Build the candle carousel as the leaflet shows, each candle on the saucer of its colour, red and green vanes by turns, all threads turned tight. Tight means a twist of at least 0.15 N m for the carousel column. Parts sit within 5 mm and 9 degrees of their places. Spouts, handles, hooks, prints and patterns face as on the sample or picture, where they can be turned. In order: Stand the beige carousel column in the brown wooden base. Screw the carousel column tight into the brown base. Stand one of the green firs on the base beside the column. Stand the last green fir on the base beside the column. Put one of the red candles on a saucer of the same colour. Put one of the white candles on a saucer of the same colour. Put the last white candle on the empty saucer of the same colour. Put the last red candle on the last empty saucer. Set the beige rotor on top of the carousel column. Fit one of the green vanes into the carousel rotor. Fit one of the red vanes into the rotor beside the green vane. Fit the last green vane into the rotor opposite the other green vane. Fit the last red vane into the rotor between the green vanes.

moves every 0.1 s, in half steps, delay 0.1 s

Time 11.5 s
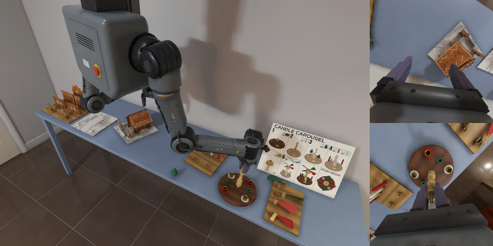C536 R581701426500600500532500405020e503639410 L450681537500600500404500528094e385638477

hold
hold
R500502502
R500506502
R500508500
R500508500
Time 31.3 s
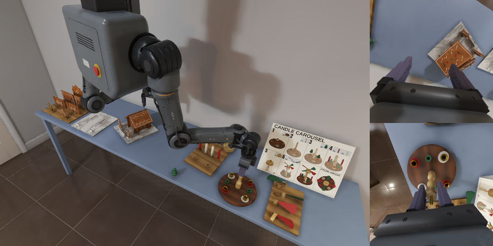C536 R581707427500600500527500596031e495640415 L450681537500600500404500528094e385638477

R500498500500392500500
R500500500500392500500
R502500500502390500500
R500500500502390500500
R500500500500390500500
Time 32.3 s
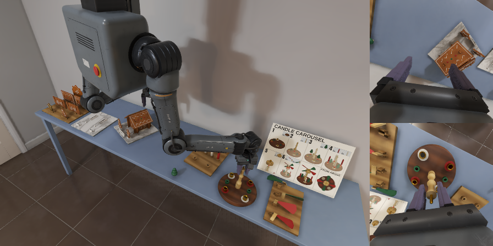C536 R581707426500600499404500472031e494640409 L450681537500600500404500528094e385638477

R502500502500392500500
R502498502500390500500
R500500500500390500500e519496491
R500500500500390500500
R498502500500390502500
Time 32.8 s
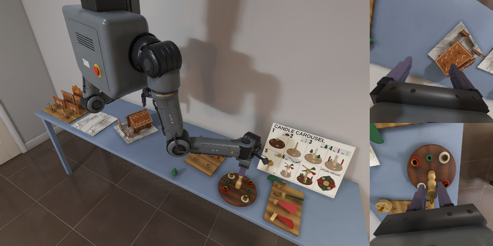C536 R581707426501600500477500403031e499639405 L450681537500600500404500528094e385638477

R500500500500392500500
R500500500500392500486e534490474
R500500500500390502500
R500500502502396502500
R502500498502434500500
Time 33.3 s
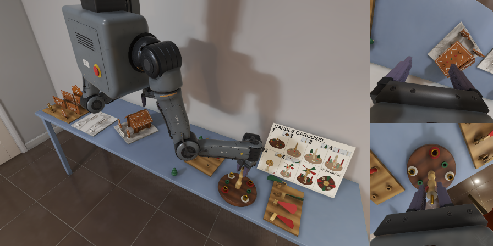C536 R581707427500600500574500433025e510636396 L450681537500600500404500528094e385638477

R498500500500480500500
R498500500500528500500e485506519
R500500500500564500494
R500502502500588500500
R500504500500604500500
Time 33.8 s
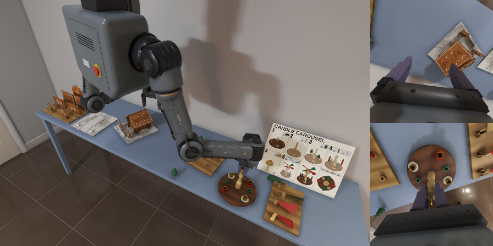C536 R581707426500600500565500424021e506637400 L450681537500600500404500528094e385638477

R500506500500612500500e460514532
R500508502502614500500
R498508502502614500500
R498508502502612500500
R498508502502612500500
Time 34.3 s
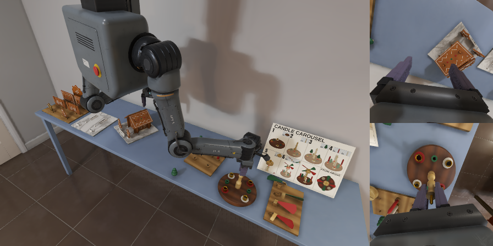C536 R581707426501600500467500406021e497640407 L451681537500600500404500528094e385638477

R500508502502612500500
R500508502500612500500
R500508502500612500500
R500508502502614500500
R500508502502614500500
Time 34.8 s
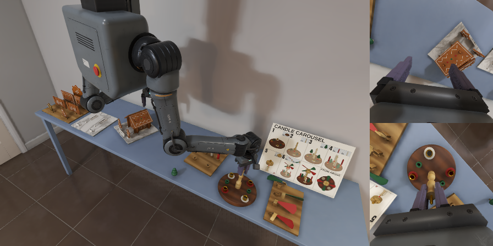C536 R581707426500600499401500483021e493641410 L450681537500600500404500528094e385638477

R500508502500612500500
R500508502500612500500
R500508502500612500500
R500508502500612500500
R500508502500612500500
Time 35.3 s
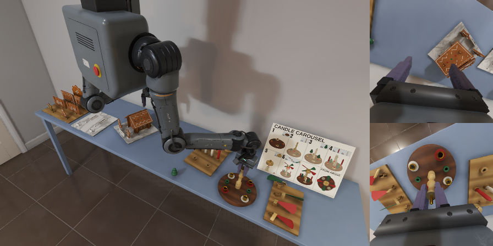C536 R581707426500600499445500584021e493641412 L450681537500600500404500528094e385638477

R500508502500614500500
R500508502502614498500e516496529
R500508502502612498500
R500508502500612500500
R500508502500614500500
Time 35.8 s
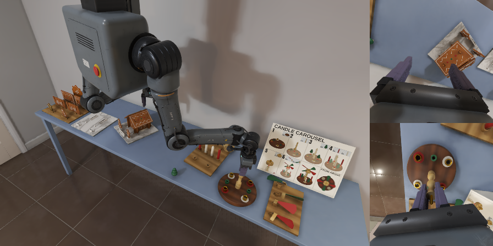C536 R581707426500600500538500593021e497640418 L450681537500600500404500528094e385638477

R500508500502612500500
R500508500502606500500
R500508502500570500500
R500508500500528500500
hold
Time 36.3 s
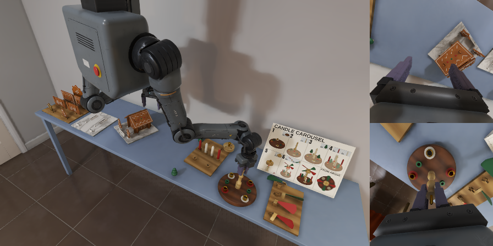C536 R581708426499600500594501534021e502638425 L451681537500600500404500528094e385638477

hold
R500500500500500500500
hold
hold
hold
R500500500500500500510
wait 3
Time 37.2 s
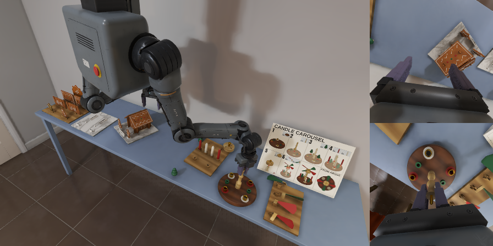C536 R581708426500600500594500534021e502638425 L450681537500600500404500528094e385638477

hold
hold
R500500500500490500500
R500502500500462500500
R500504500500432500500
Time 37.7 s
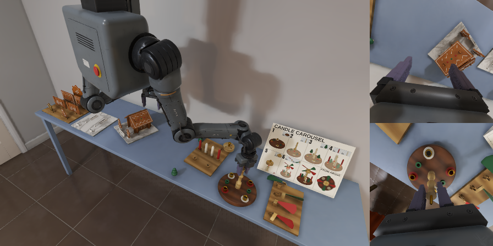C536 R581708427499600500589501546031e501638424 L451681537500600500404500528094e385638477

R500502500500408500500
R500498500500396500500
R498498500502392500500
R498498500502390500500
R500500500500392500500
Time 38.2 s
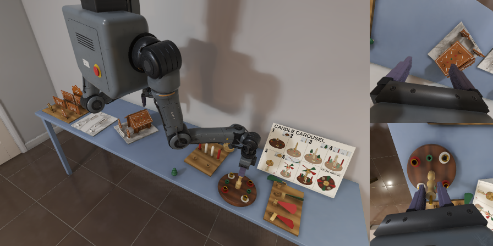C536 R581708426499600500522500598031e495640416 L450681537500600500404500528094e385638477

R500500500500392500500
R500500500502392500500
R500500500502392500500
R500500500500392500500
R500500500500390500500
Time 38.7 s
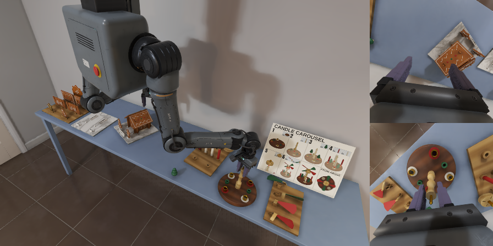C536 R580708426500600499420500559031e492641411 L450681537500600500404500528094e385638477

R502500500502390500500
R502500500502392500500
R500500502500392500500
R498500500500392500500
R500500500500390500500
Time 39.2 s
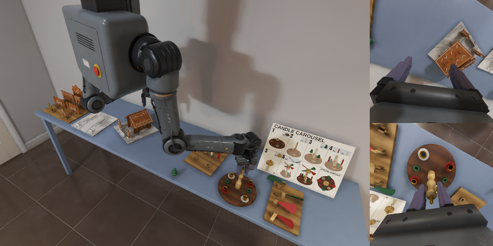C536 R581708427500600499405500469031e494641409 L450681537500600500404500528094e385638477

R502500500502390500500
R502500500502392500500
R500500502500392500500e517496491
R500500500500392500500
R498500502500390500486
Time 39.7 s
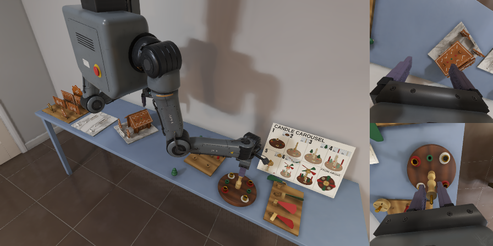C536 R581708427500600500480500402031e499640405 L450681537500600500404500528094e385638477

R500500500500392500500
R500500500500406502500
R500500500500448502500
R500500502502494500500
R500500502502536500500
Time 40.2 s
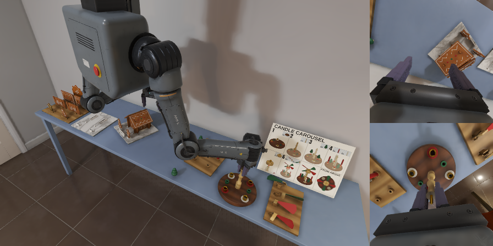C536 R581708426500600500553500415021e505638401 L451681537500600500404500528094e385638477

R500502502500568500494e473510524
R500504502500590500500
R498506502502602500500
R498508502502606500500
R498510502502608500500
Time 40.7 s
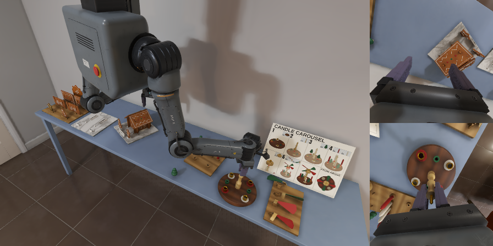C536 R581708426501600500481500402021e498640406 L451681537500600500404500528094e385638477

R498510502502608500500
R498510502502606500500
R498512502500606500500
R498512502500608500500
R498512502502608500500
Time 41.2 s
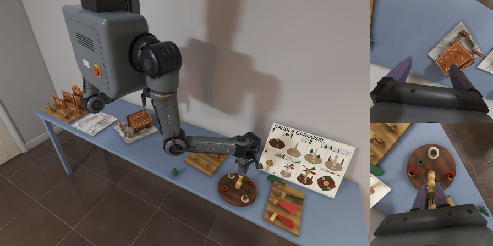C536 R581708426500600499407500464021e493641409 L451681537500600500404500528094e385638477

R498512502502606500500
R498514502500606500500
R498514500500608500500
R498514500500608500500
R498514502500608500500
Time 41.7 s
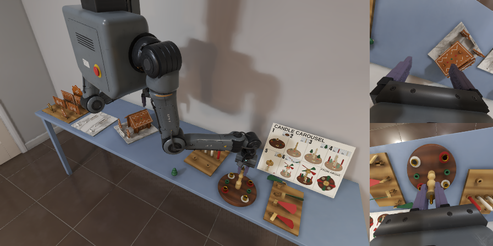C536 R581708426500600500421500561021e492641412 L451681537500600500404500528094e385638477

R498516502500606500500
R498516502502606500500e514496529
R498516502502606502500
R496516502500594502500
R496516502500554502500
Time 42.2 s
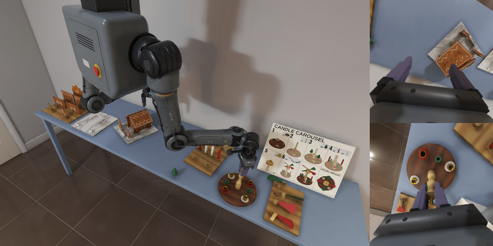C536 R581708426500600500508500600021e495640417 L451681537500600500404500528094e385638477

hold
hold
R500500502500500500500
hold
R500500502
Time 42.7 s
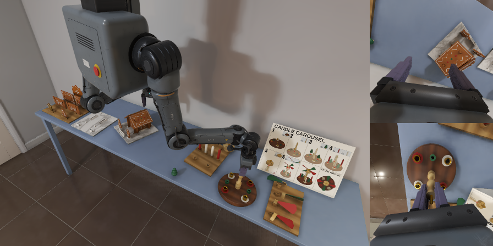C536 R581708426500600500522500597021e496640417 L450681537500600500404500528094e385639477

hold
hold
R500500502500500500515
hold
hold
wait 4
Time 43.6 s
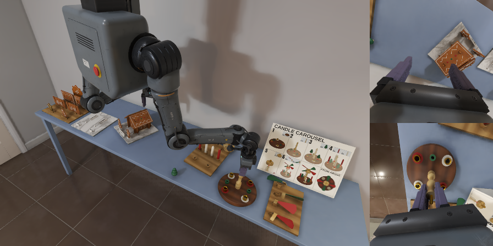C536 R581708426500600500522500597025e496640417 L450681537500600500404500528094e385638477

hold
hold
hold
hold
R498506498500468500496
R498510498500434500500
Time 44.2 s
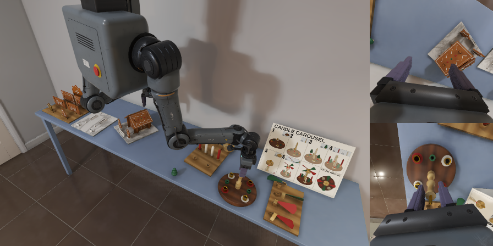C536 R581708427500600500512500599036e495640417 L451681537500600500404500528094e385638477

R498504500500412500500
R500496502500398500500
R502494500500392500500
R502494498500392500500
R500496498500392500500
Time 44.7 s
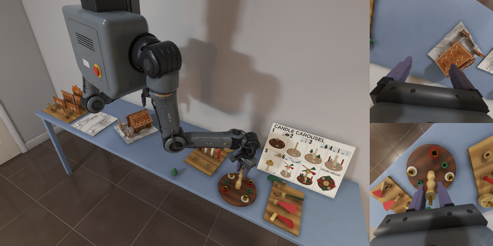C536 R581708427500600500426500567032e492641412 L450681537500600500404500528094e385638477

R500498500500390500500
R500500502500390500500
R500500500500392500468
R500500500500392500500
R500500500500400500500
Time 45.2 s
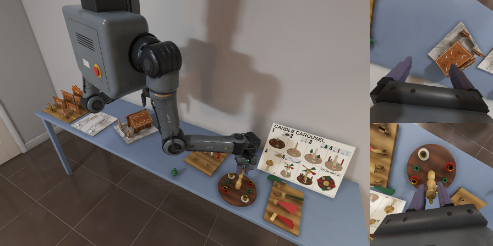C536 R581708426501600499405500468032e493641409 L450681537500600500404500528094e385638477

R500500500502438500500
R500500500502484502500
R500502502500530502500
R500502500500566500500
R500504500500590500500
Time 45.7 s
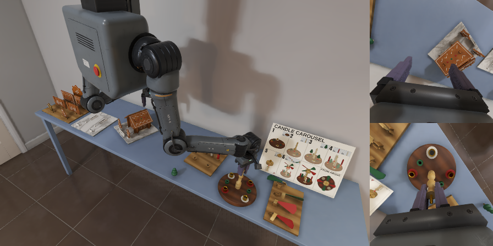C536 R581708426500600500403500474020e493641409 L450681537500600500404500528094e385638477

R500506500500604500500
R498508500500610500500
R498510500502612500500
R498512500502612500500
R498512500500614500500
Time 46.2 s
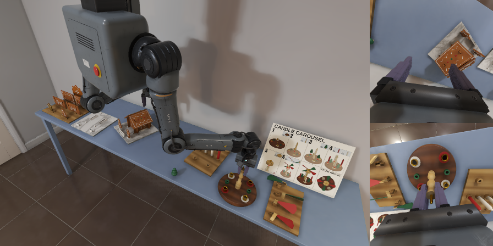C536 R581708426500600500420500560021e492641412 L451681537500600500404500528094e385638477

R498512500500616500500
R498512500500618500500e513498525
R496512500500616502500e518496529
R496510500500610502500
R494510500500572502500
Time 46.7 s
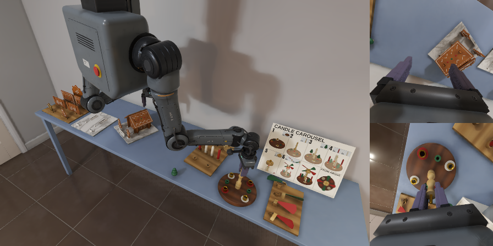C536 R581708426500600500510500599022e496640417 L451681537500600500404500528094e385638477

hold
hold
R498500500500500500500
hold
hold
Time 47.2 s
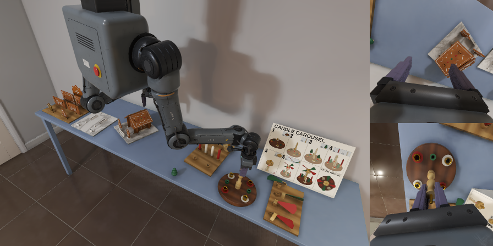C536 R581708426500600500520500598020e496640417 L450681537500600500404500528094e385638477

hold
R500500500500500500516
hold
hold
hold
hold
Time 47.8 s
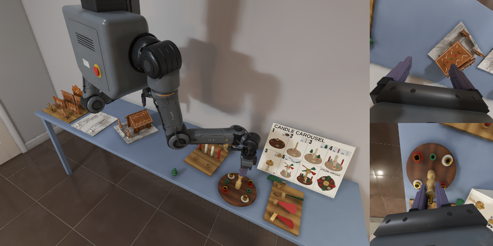C536 R581708426500600500520500598036e496640417 L450681537500600500404500528094e385638477

hold
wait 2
R498472500500496500500
R496442502500486500504
R496432500500480500500
R492438500500478502500
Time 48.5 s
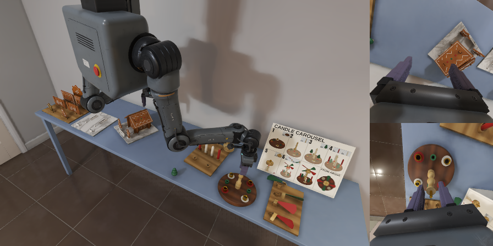C536 R581700426500600500513500599036e496640410 L450681537500600500404500528094e385638477

R470460496500480502500
R442484495500480502500
R408510499500470506500
R388522504500458506500
R379528509500450506500
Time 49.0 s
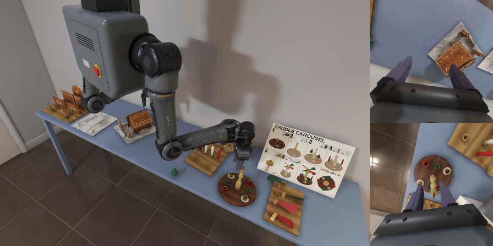C536 R562695426497600499483500599040e480641400 L451681537500600500404500528094e385638477

R379532513498444508500
R383534519496438508500
R384536523496436508500
R384536525496438508500
R386536530496438508500
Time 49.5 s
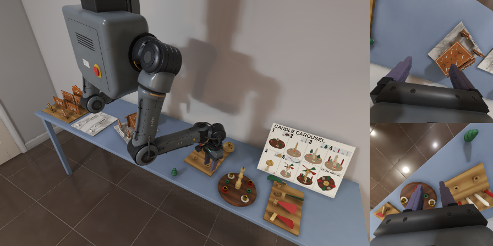C536 R532703431493600493436501577040e460635387 L450681537500600500404500528094e385638477

R390538536494440506500
R392540540494444504500
R395540544496452504500
R403542547496460504500
R430540540498472502500
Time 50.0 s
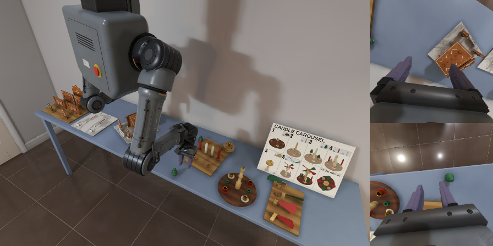C536 R501714442495599484406500534040e470633374 L450681537500600500404500528094e385638477

R456534532500486500500
R481520519500496500500
R496506508
R502500500
hold
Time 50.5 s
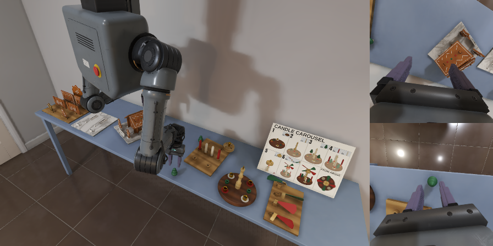C536 R492720448496598482403500524040e473634377 L450681537500600500404500528094e385638477

hold
hold
R502500500
R502500500
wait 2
R500524502
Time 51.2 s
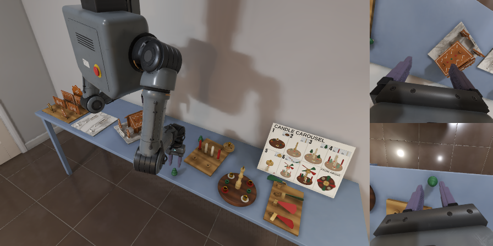C536 R493721448496598483403500524040e472634377 L450681537500600500404500528094e385638477

R500546502
R496548502e474506527
R498536500500500500460
R500522498
R502508498
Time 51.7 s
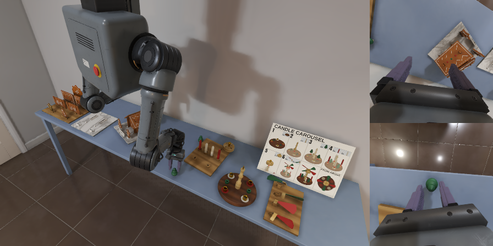C536 R492730448496598482403500524040e468636383 L450681537500600500404500528094e385638477

R500502500
hold
hold
hold
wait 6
R498472500
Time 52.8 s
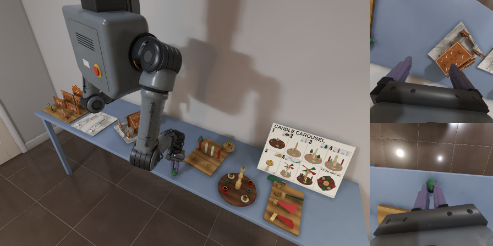C536 R492731448496598482403500524017e468636383 L450681537500600500404500528094e385638477

R498446498
R500444492
R507456482500502502500
R518470459500506502500
R534478434500510500500
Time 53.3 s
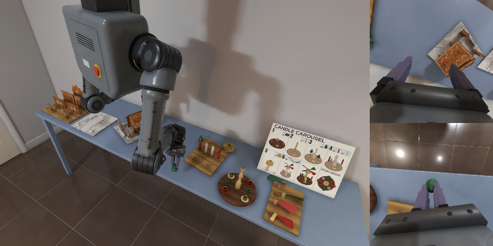C536 R494718443495598483403499526017e469633374 L450681537500600500404500528094e385638477

R553482419500514500500
R567482414500516500500
R579482418498520498500
R589482423498522498500
R596480433500524500500
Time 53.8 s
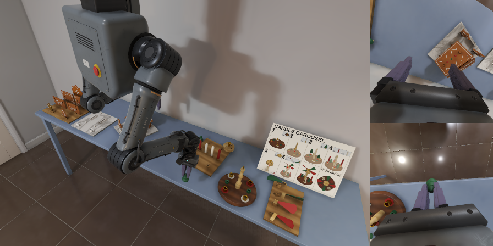C536 R513713420492598484409500542017e451628377 L450681537500600500404500528094e385638477

R597478443500524500500
R603476454498526498500
R610476462498526498500
R612476472500526500500
R613476482500526500500
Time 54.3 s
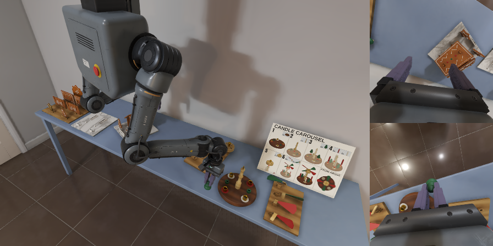C536 R545706407488598487424499565017e462637393 L450681537500600500404500528094e385638477

R615478491498526500500
R616480501498526500500
R615484513500526500500
R613490522500524498500
R610502532500520498500
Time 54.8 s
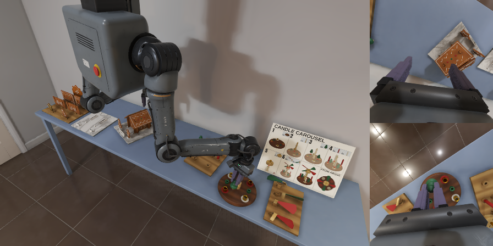C536 R573702409485598489440500580017e493640401 L451681537500600500404500528094e385638477

R602516540500518500500
R582538541500516500500
R558556535500512498500
R529562524500508498500
R511556511500504498500
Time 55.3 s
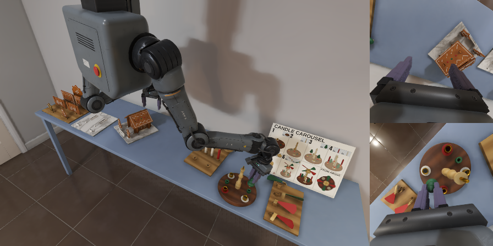C536 R593713418483598491452500588017e517634413 L451681537500600500404500528094e385638477

R502536504
hold
hold
hold
R500502500
R500506502
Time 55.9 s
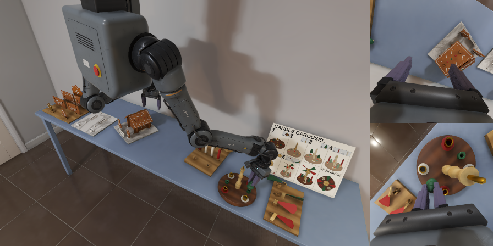C536 R594718418484598491452500588017e518633414 L450681537500600500404500528094e385638477

R502508502
R502508502
R502508502
R500510504
R500510504
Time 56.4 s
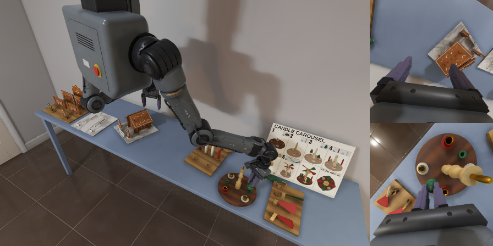C536 R594720419484598491452500588017e520632415 L450681537500600500404500528094e385638477

R500508502
R500508500
R500510500
R500510500
R498512500500500500500
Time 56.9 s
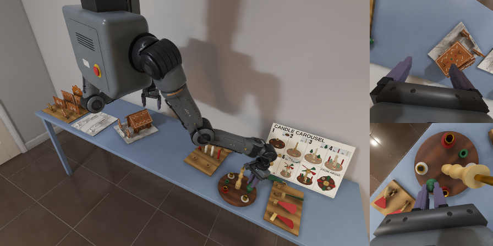C536 R594722419484598491452500588017e521632415 L451681537500600500404500528094e385638477

R498512500
R498512500
R498512500
R498510500
R498510500
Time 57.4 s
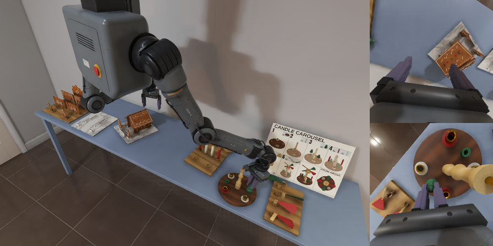C536 R594725419484598491452500588016e523631416 L451681537500600500404500528094e385638477

hold
hold
R498506500
R498502500500500498515
hold
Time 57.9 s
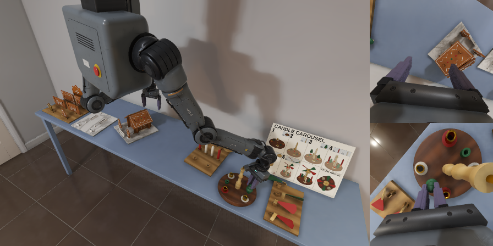C536 R594725419484598491452500588016e523631416 L451681537500600500404500528094e385638477

hold
hold
hold
hold
hold
R500468500500500500509
